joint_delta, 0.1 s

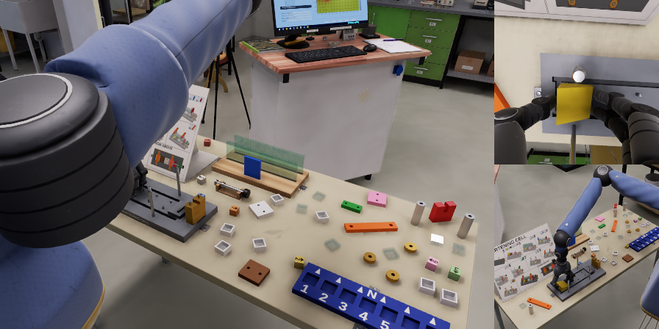R joints 100 3 -121 100 -59 5 -70, 663 137 47, 0 0 -100, -25 -97 0, 60, tips 0 -43 177, 15 39 178, -15 39 178. Torso joints 787. Base. Camera -160 -498 727, 81 24 -53, 29 -96 2

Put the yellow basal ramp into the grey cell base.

R500500500500500500500508t500497500i500505500m500505500 B500500500
